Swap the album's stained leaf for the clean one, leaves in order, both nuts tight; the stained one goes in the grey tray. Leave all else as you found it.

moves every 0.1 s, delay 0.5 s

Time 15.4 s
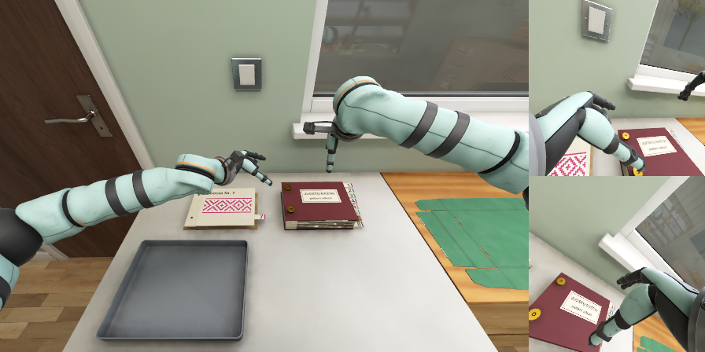C542 R542582353500600500524500597081t513490603i518589604m503590605e598549289 L500590349583554513516500401061t513510603i513411604m506463563e403570285 E498531

hold
R499502499 L500502499e501513501
R499510499e500509503 L500510499e498537501
R500520500e501516506 L500520500e497556502
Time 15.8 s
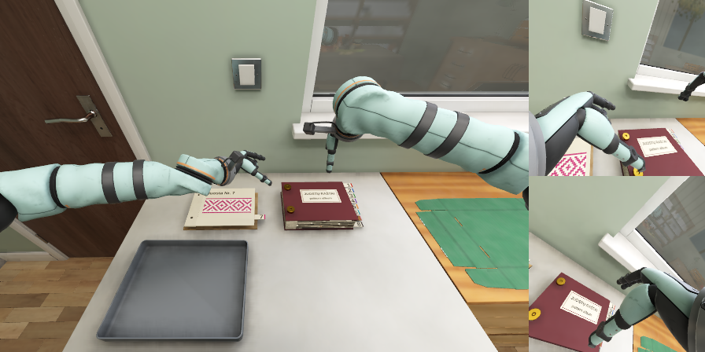C542 R542582353500600500524500597081t513490603i518589604m503590605e598549289 L500590349583554513516500401061t513510603i513411604m506463563e403555287 E498531

R500525501499500500500e502522508 L500526501499500500500e499564502
R500527501e502524508 L500528501e501565501
R500522499e503522507 L500523499e501556501
R500518497e503520507 L500517497e502547503
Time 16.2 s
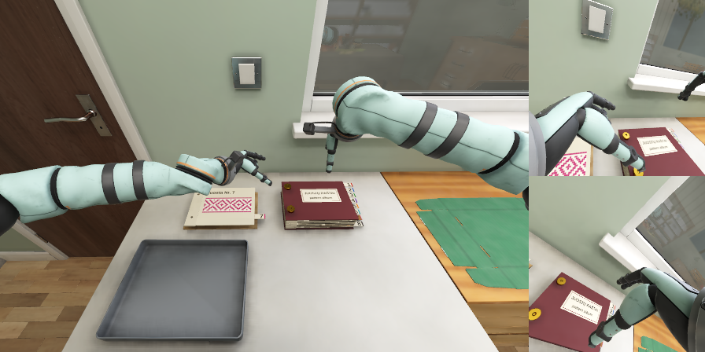C543 R541582352500600500524500597081t513490603i518589604m503590605e598548289 L500590349583555513516500401061t513510603i513411604m506463563e403555286 E498531

R500515497e502518507 L500515498e503545503
R500515498e502517507 L500515498e505547503
R500510498501500500500e502514507 L500510498501500499500e506545504
R499501498e501508505 L500502498e507535504
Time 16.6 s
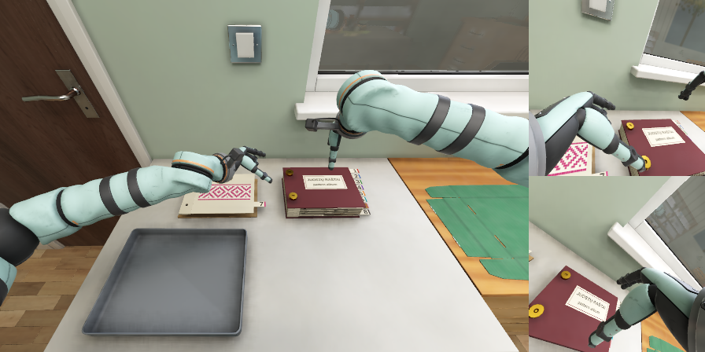C546 R542583346500600498524502597081t513490603i518589604m503590605e600545284 L500591342582555512516498401061t513510603i513411604m506463563e402570279 E498531

R500496498e499501502 L500497498501500500500e506518501
Le503504499
R500498497 L501498497
hold
